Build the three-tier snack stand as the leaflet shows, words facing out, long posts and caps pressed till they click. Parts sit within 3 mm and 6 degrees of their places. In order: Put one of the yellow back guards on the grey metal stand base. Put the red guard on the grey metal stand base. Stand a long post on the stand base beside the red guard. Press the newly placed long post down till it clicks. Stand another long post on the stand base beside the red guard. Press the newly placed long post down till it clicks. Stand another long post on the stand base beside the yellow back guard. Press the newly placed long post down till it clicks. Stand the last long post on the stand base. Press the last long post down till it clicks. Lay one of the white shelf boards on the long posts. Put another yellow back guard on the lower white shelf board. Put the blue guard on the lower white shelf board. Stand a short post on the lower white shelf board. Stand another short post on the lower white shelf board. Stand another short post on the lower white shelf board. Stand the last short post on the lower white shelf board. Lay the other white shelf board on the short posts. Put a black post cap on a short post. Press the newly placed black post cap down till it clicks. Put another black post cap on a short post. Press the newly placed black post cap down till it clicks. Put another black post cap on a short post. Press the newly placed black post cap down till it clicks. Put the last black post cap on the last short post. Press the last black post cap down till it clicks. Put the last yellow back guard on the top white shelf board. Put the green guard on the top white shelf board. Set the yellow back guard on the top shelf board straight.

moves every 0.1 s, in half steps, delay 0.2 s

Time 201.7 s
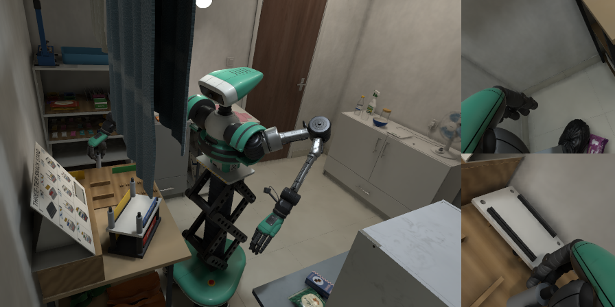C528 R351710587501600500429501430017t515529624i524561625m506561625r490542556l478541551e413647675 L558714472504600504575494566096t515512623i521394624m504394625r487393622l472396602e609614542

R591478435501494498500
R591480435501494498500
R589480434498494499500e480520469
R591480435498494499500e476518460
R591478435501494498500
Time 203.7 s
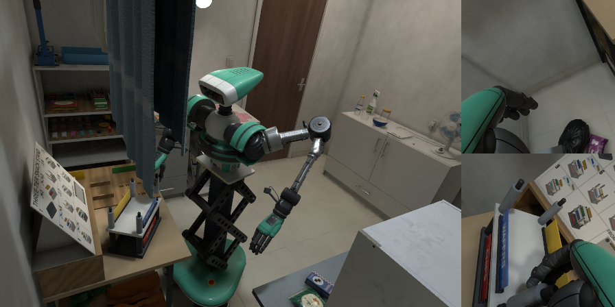C528 R441693525502600502444502417017t515529624i524561625m506561625r490542556l478541551e402667610 L558714472504600504575494566096t515512623i521394624m504394625r487393622l472396602e609613542

hold
hold
hold
hold
R499498502
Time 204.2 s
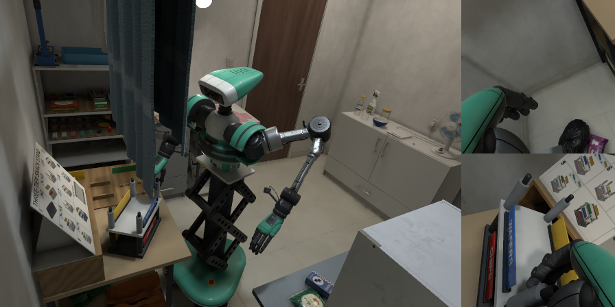C528 R441697524502600502444502417017t514529624i524561625m506561625r490542556l478541551e403669610 L558714472504600504575494566096t515512623i521394624m504394625r487393622l472396602e609613542

hold
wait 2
R499500502500502500500
R498504504501502498500
R501512503
R499518502
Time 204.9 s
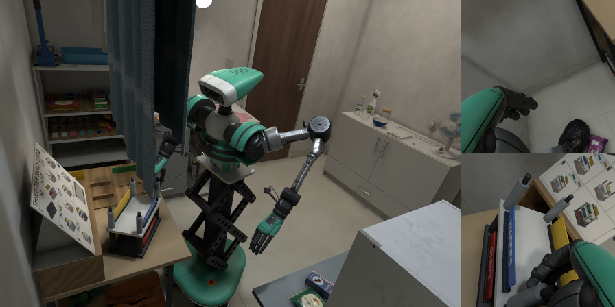C528 R441697525502600501443502418017t514529624i524561625m506561625r490542556l478541551e403669611 L558714472504600504575494566096t515512623i521394624m504394625r487393622l472396602e609613542

R500524500
R500528500
R500520500
hold
hold
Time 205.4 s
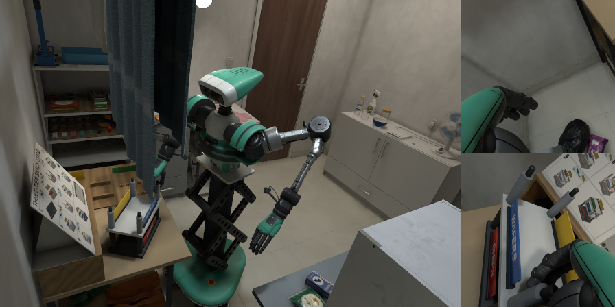C528 R441702525503600502443503418017t514529624i524561625m506561625r490542556l478541551e403672612 L558714472504600504575494566096t515512623i521394624m504394625r487393622l472396602e609613542

hold
Rt501506498i500497499m500498499
Rt501500500i500499500m500499500
Rt500499500i500501500m500501500
Rt500499500i500502500m500502500
Rt500498500i500503500m500503500
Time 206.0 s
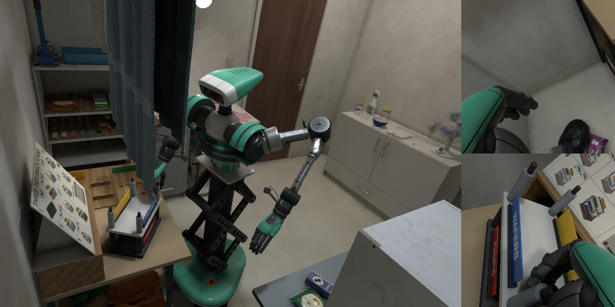C528 R441703525503600502443503418020t515527624i524562625m506562625r490542556l478541551e403672612 L558714472504600504575494566096t515512623i521394624m504394625r487393622l472396602e609613542

Rt500498500i500503500m500503500
Rt500496500i500506500m500506500r500500503l500499502
Rt500498500r500499504l501498505
Rr501497504l500499504
Rr500499505
R500488500l500500502
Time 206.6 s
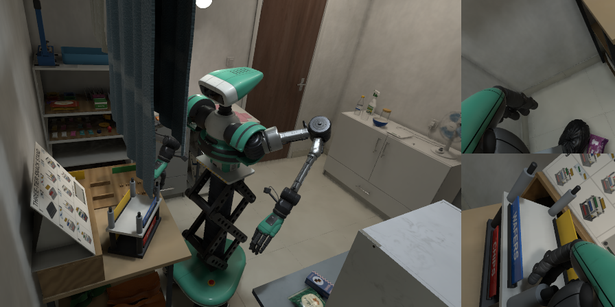C528 R441703525503600502443503418030t515524624i524569625m506569625r490542559l478540555e403672612 L558714472504600504575494566096t515512623i521394624m504394625r487393622l472396602e609613542

R500464500r500500504
R500446500r500500502l501500502e493474487
R500440500r500500502e492470485
R495442502l500500502
R481444506l500500501
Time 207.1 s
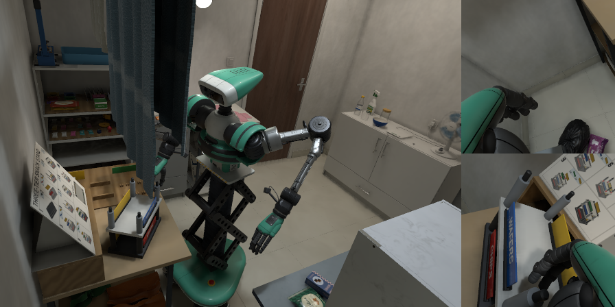C528 R441695525503600502443503418030t515524624i524570625m506569625r490540565l478540558e402667610 L558714472504600504575494566096t515512623i521394624m504394625r487393622l472396602e609613541

R468454510497502501500
R457474513493506505500l501499501
R442492519491508509500t500498500i500502500m501502500
R422502524491510509500
R406506527491510509500
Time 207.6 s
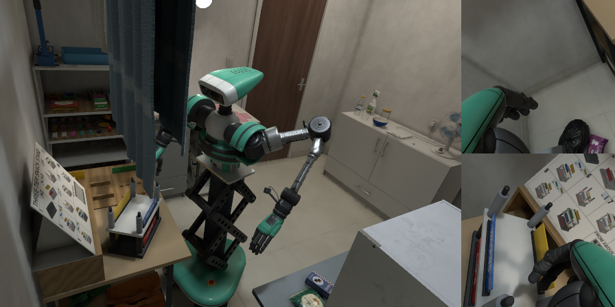C528 R434685527501600499441499419031t515524624i524570625m506570625r490540566l479539559e400664615 L558714472504600504575494566096t515512623i521394624m504394625r487393622l472396602e609613541

R396510531490512511500
R393512532487512511500e500488590
R392516533487512511500
R395518533487512511500
R395522533489514512500
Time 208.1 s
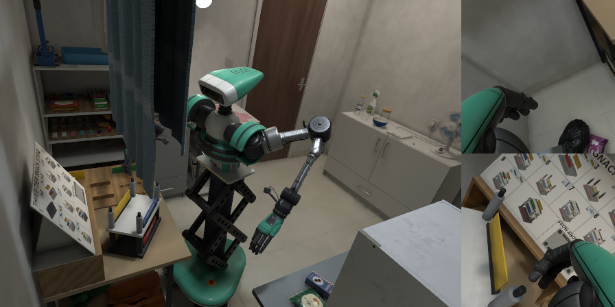C528 R411687533493599491435488425034t514522624i524572625m507571625r490540566l479539560e399663633 L558714472504600504575494566096t515512623i521394624m504394625r487393622l472396602e609613542

R394528530488514514500
R396532531486514513500
R398538530486514513500
R400542531487514516500
R404548528488514519500
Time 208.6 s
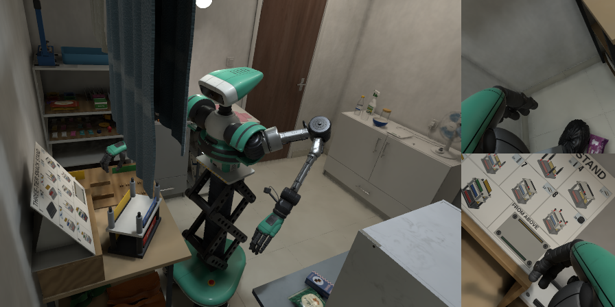C528 R381694541480596481428472436034t514522624i524572625m507571625r490540566l479539560e403661653 L558714472504600504575494566096t515512623i521394624m504394625r487393622l472396602e609613542

R406554527488516519500e509508516
R407558526489514517500
R410560525490514515500
R413564524491512513500
R414562522491512513500
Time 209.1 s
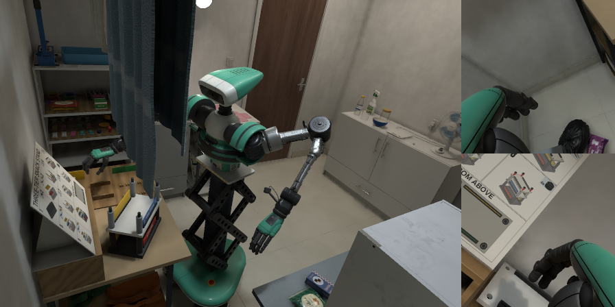C528 R358705547465590475426457448034t514522624i524572625m507571625r490540566l479539560e405663656 L558714472504600504575494566096t515512623i521394624m504394625r487393622l472396602e609613542

R421558521491512513500
R434554517491510513500
R451554512493508510500
R467558507
R483548502499502502500
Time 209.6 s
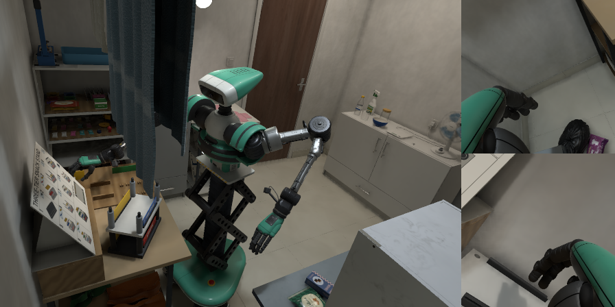C528 R335722553452583473427445460034t514522624i524572625m507571625r490540566l479539560e407673652 L558714472504600504575494566096t515512623i521394624m504394625r487393622l472396602e609613542

R493526501
hold
hold
hold
R501522498
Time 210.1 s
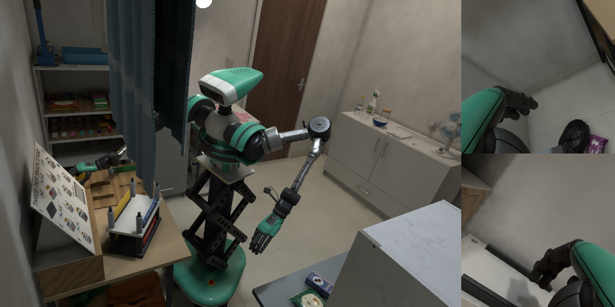C528 R332729553450582473427443461034t514522624i524572625m507571625r490540566l479539560e408676650 L558714472504600504575494566096t515512623i521394624m504394625r487393622l472396602e609613542

R501544498t501503500i500497500m500497500e504516484
R500552500t501506500i500495500m500495500
R500542500i500495500m500495500
R502528501t500505500i500495500m500495500
Rt500499500i500495500m500495500
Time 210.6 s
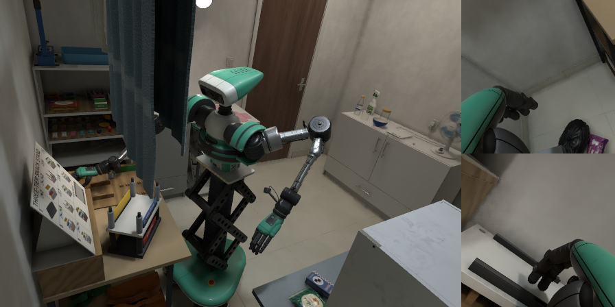C528 R332738553450582472427443462026t515526624i524567625m507567625r490540566l479539560e409680647 L558714472504600504575494566096t515512623i521394624m504394625r487393622l472396602e609613542

R500500500t500504499i499497499m499497499
Rt501517495i498492497m499493496r500500498l500501498
Rt503528490i498488496m499488494r500500497l501500497
Rt503530488i498486495m499486494r500500497l501500497
Rt503529489i498485495m499485494r500500497l501500497
Rt503528489r500500497
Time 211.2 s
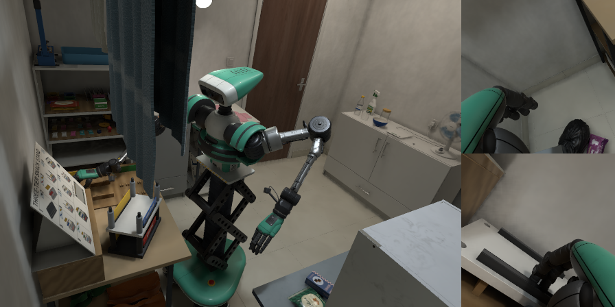C528 R332740553451583473427444461020t515530624i523565625m506565625r490540564l479539557e409681646 L558714472504600504575494566096t515512623i521394624m504394625r487393622l472396602e609613542

Rr500500497l500500498
Rr500500497l500500498
hold
R500496500r500501497l500501498
R498486499
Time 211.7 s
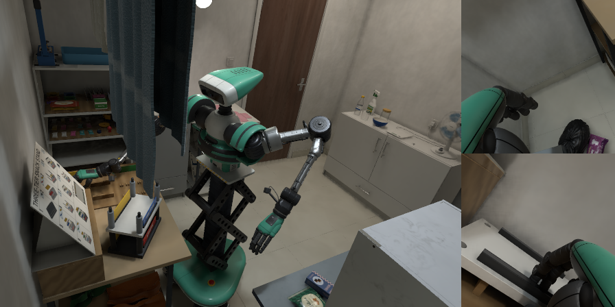C528 R332740553451583473427444461019t515530624i523564625m506565625r490540560l479539554e409681646 L558714472504600504575494566096t515512623i521394624m504394625r487393622l472396602e609613542

R498472499
R500460500r500501499l500501499
R502458501
R503470499
R500486500r499501499l500501499
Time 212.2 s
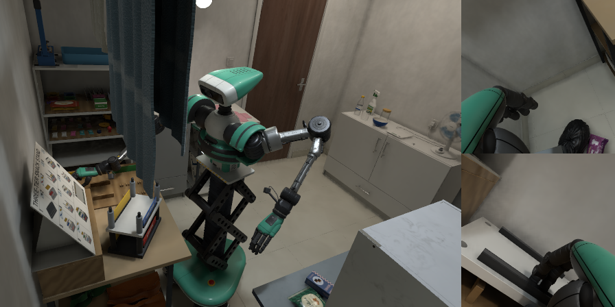C528 R331736553451583473427444461019t515530624i523564625m505565625r490541557l478541552e408679648 L558714472504600504575494566096t515512623i521394624m504394625r487393622l472396602e609613542

R500498500499500502500
R500498500
hold
hold
hold
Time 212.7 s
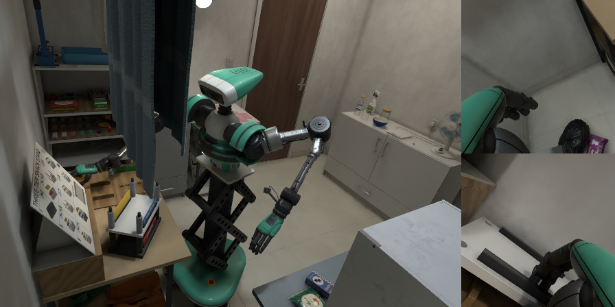C528 R332732553451583473427444461019t515530624i523564625m505564625r490542556l478542551e408677649 L558714472504600504575494566096t515512623i521394624m504394625r487393622l472396602e609613542

R500480500
R500464500
R502442501
R503432504499500502500
R503414506e488456523
R506406510
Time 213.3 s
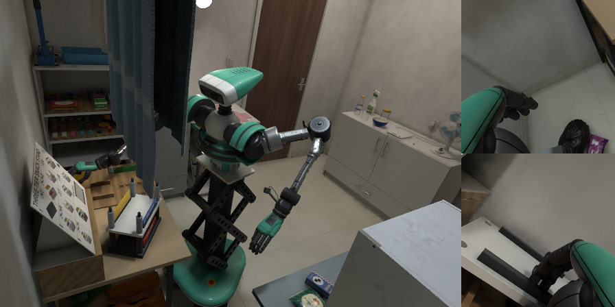C528 R332725553451583473427444461019t515530624i523564625m505564625r490542556l478542551e407673652 L558714472504600504575494566096t515512623i521394624m504394625r487393622l472396602e609613542

R510408515
R514418521
R518428530
R523434537
R525438538
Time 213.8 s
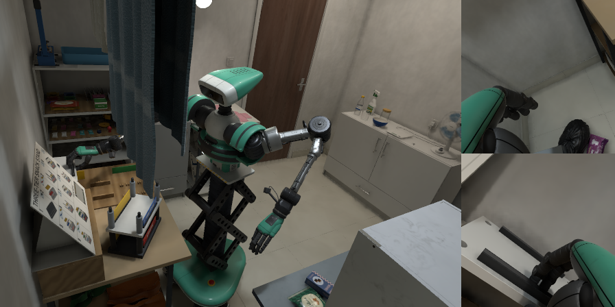C528 R334703557450582473427443461019t515530624i523564625m505564625r490542556l478542551e406662660 L558714472504600504575494566096t515512623i521394624m504394625r487393622l472396602e609613542

R523444537
R518454530
R514466521
R508480511
hold
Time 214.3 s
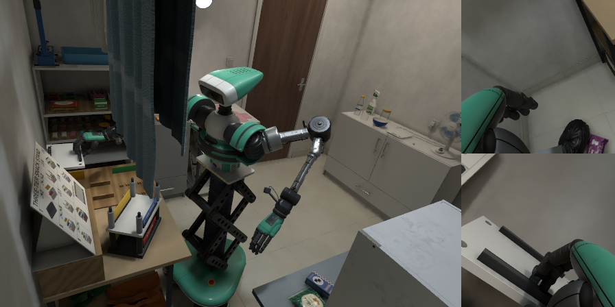C528 R339690566450582473428443461019t515530624i523564625m505564625r490542556l478542551e410652670 L558714472504600504575494566096t515512623i521394624m504394625r487393622l472396602e609613542

Rt502527489m500485493r500501500
hold
hold
B498502498
B494506494
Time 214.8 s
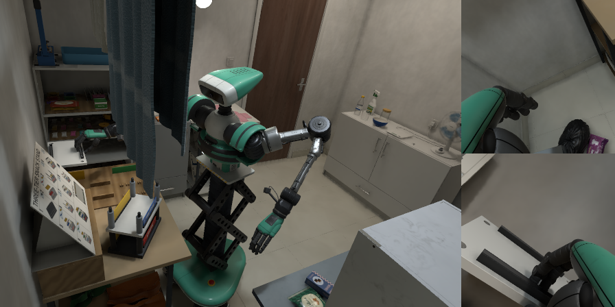C528 R340688567450582473427443461019t514530624i523564625m506564625r490543556l478542551e410652670 L558714472504600504575494566096t515512623i521394624m504394625r487393622l472396602e609613542

B489512489
B484518485
B480523481
B476527477
B473530474
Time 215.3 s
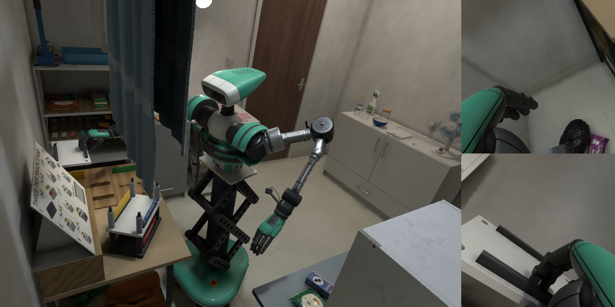C528 R346689572450582474426443464019t514530623i523563625m506564625r490543556l478542550e423652673 L561714470505600504577494564096t515512623i521394624m504394625r487393622l472396602e616613536

B470534471
B468536469
Rt504527490 B467539467
B466540466
B465541465
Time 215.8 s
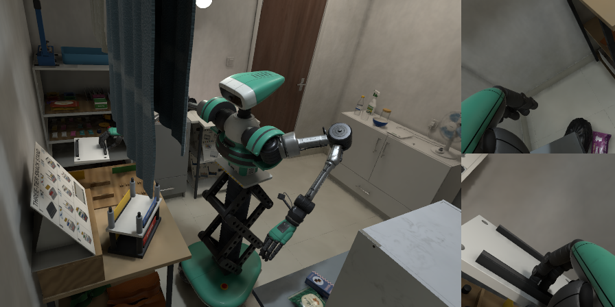C528 R365689584448582479423443470019t514530623i523563625m506564625r490543556l478542550e448652677 L570714463505600503582494556096t515512623i521394624m504394625r487393622l472396602e629613526

B465539466
B467538467
B468536469
B470534471
B473531474
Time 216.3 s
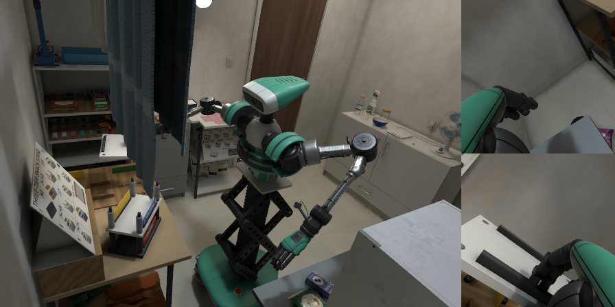C528 R392688597445582485420443480019t514530624i523563625m506564625r490543556l478542550e485652680 L581714452505600503589494546096t515512623i521394624m504394625r487393622l472396602e647613507

B477527477
B480523481
B484518485
B489512489
B494506493
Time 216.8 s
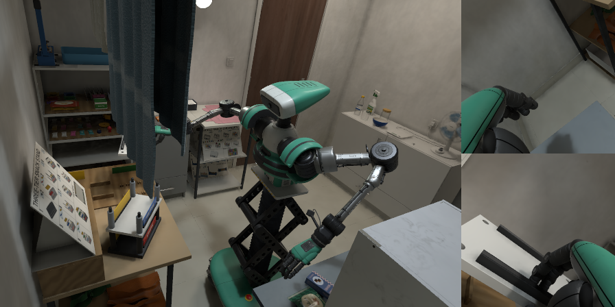C528 R413688604444582490419443487019t514530624i523563625m506564625r490543556l478542550e513652679 L588714443505600503592494538096t515512623i521394624m504394625r487393622l472396602e659613493

hold
hold
hold
hold
hold
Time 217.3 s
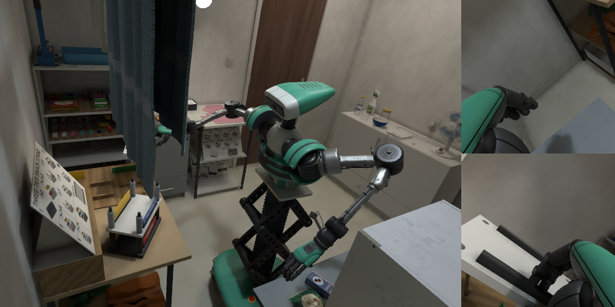C528 R417689606444582492418443489019t514530624i523563625m506564625r490543556l478542550e519652679 L589714442505600502593494536096t515512623i521394624m504394625r487393622l472396602e661613489

hold
hold
hold
R505496482
R509494462500502500500
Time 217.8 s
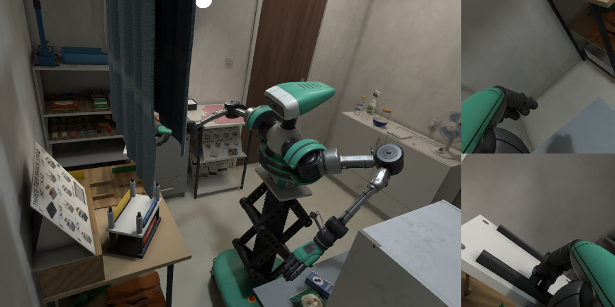C528 R418688606444582492418443489019t514530624i523563625m506564625r490543556l478542550e519652679 L589714441505600502593494536096t515512623i521394624m504394625r487393622l472396602e661613489

R514492435500504500500t505527489
R516492418500506500500
R521490400500508500500
R521488391502508501500
R524488386502508501500e440548412
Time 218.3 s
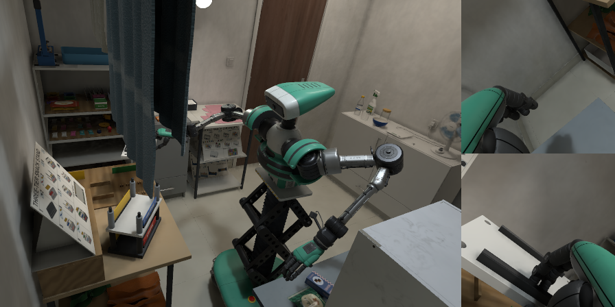C528 R420688592445583493417444491019t515530624i523563625m506564625r490543556l478542550e511661670 L589714442505600502593494536096t515512623i521394624m504394625r487393622l472396602e661613489

R525490384500508500500e441540401
R525488384500510500500e448534393
R525488384500508500500e454530385
R525488384502508501500e462522383
R525490384502508501500e469514379
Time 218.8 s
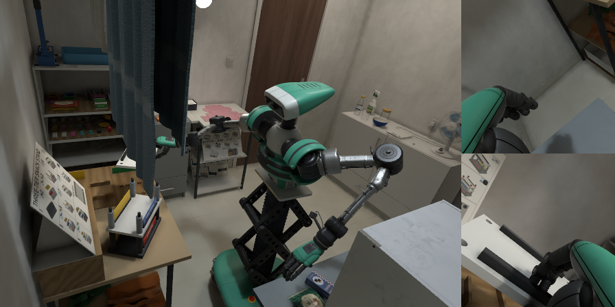C528 R426685564445584498416445498019t515530624i523563625m506564625r490543556l478542550e497671644 L589714442505600502593494536096t515512623i521394624m504394625r487393622l472396602e661613489

R523488383499508502500t503527490e478504375
R525488384500508500500e488498376
R525488384500508500500e496492376
R524488386500508500500e505486376
R524488386499508502500e516482375
